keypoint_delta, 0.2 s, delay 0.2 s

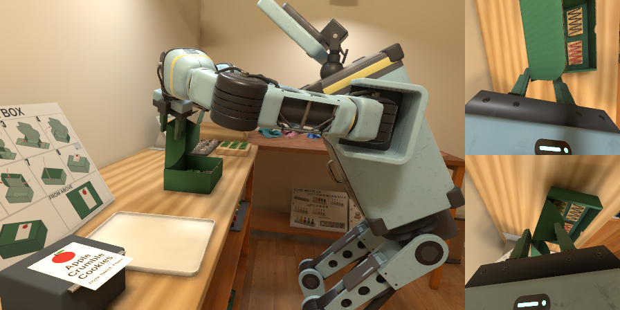R -152 138 1114, -24 91 -33, 93 31 18, 47. L -182 138 913, -13 91 40, 84 32 -45, 45. Base. Camera 326, 1 22 98, 100 -5 0

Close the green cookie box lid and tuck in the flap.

R540529496507502500496498498 L541529494496499502504502497 B500500500
